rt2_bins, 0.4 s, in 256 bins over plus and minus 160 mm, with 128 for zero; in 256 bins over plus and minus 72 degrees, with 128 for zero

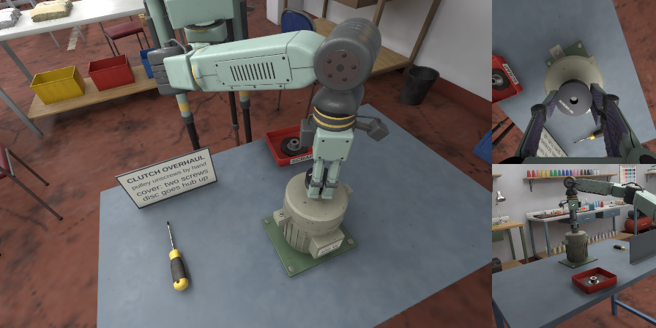R 822 85 241, 0 1 -100, 90 -43 0, 54. Base. Camera 1074 -124 628, -66 16 -74, 32 95 -8

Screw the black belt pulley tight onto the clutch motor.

0 128 128 128 128 128 43 159 128 128 128
